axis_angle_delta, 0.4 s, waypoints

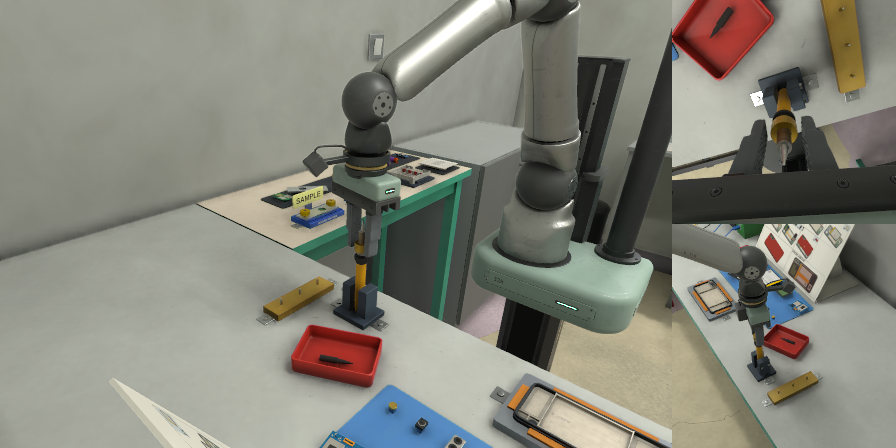R 489 -133 939, 0 0 -100, -23 -97 0, 33. Camera 992 252 1255, -69 -60 -41, -67 75 2

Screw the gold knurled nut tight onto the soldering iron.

position: 0.0 0.0 0.1; rotation: 0.00 0.00 1.00 38.1
